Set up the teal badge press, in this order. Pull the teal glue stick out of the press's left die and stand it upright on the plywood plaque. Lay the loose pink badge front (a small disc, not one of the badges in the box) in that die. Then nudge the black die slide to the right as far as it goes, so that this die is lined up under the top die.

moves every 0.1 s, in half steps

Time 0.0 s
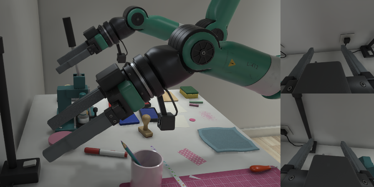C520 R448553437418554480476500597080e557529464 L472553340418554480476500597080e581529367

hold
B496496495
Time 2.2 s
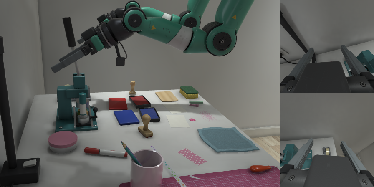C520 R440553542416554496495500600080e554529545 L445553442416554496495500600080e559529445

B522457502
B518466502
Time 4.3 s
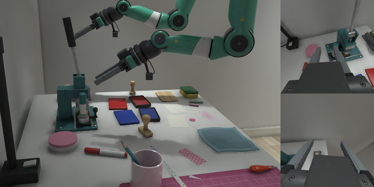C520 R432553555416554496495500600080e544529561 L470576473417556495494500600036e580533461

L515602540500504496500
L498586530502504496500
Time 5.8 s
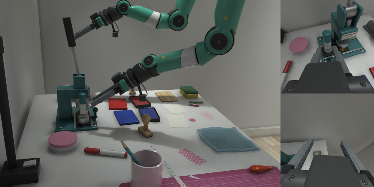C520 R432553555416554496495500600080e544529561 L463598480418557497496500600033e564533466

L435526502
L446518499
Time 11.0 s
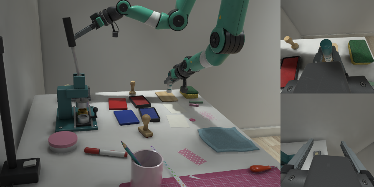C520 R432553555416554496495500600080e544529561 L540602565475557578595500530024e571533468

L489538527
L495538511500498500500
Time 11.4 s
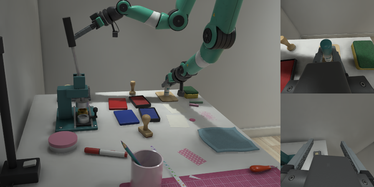C520 R432553555416554496495500600080e544529561 L538608569474557578595500531024e568532478

L500508498498500500517
hold
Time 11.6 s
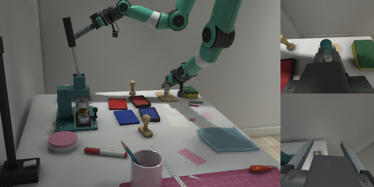C520 R432553555416554496495500600080e544529561 L538609569474557578595500531024e568531479

hold
L500500500
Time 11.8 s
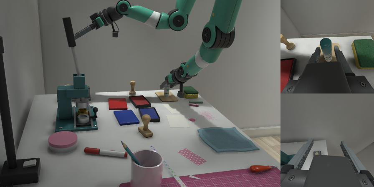C520 R432553555416554496495500600080e544529561 L538609568474557578595500531041e568531479

hold
hold
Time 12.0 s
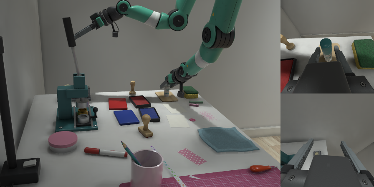C520 R432553555416554496495500600080e544529561 L538609569474557578595500531041e568531479

hold
L506492481
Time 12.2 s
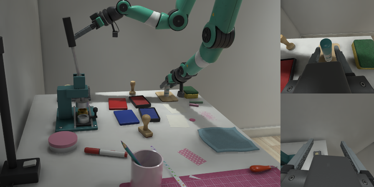C520 R432553555416554496495500600080e544529561 L538609569474557578595500531041e568531478

L513482457
L526472423
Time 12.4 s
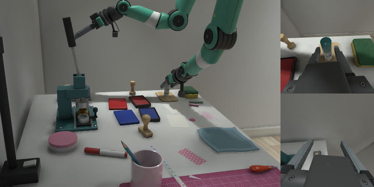C520 R432553556416554496495500600080e544529561 L539608566475558578595500531041e570532474

L532468401
L538476386500500500500
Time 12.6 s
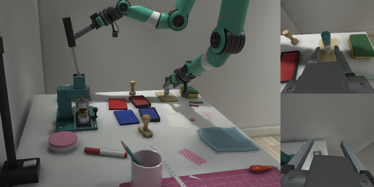C520 R432553555416554495495500600080e544529561 L542605558475558578595500531041e573533463

L541488380
L543498378498502498500
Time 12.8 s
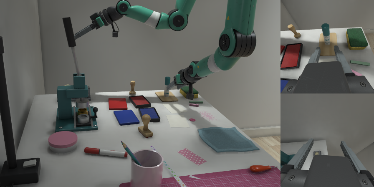C520 R432553555416554495495500600080e544529561 L546604547475558577595500531041e577532452

L546504377
L546504377496502498500
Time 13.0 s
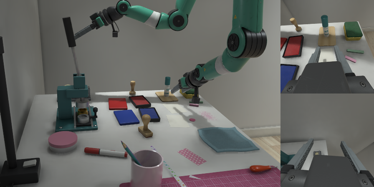C520 R432553555416554495495500600080e544529561 L550604536475559577595500530041e580530442

L546506377
L543506378496502500500
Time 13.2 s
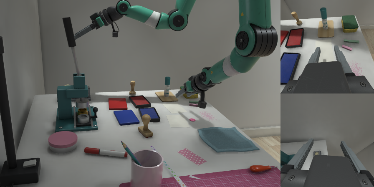C520 R432553555416554495495500600080e544529561 L554604525476560576595500530041e582527434

L540506386498502500500
L532504407498502500500
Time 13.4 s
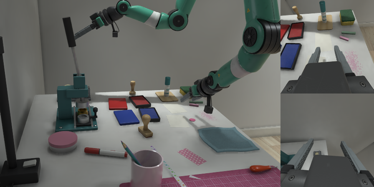C520 R432553555416554495495500600080e544529561 L557605514477561576596500529041e584523427

L525502433498502500500
L513502461
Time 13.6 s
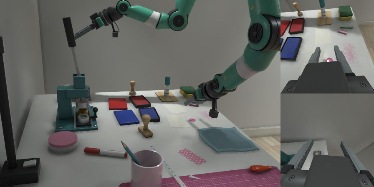C520 R432553555416554495495500600080e544529561 L560605507477561576596500529041e585521423

hold
hold
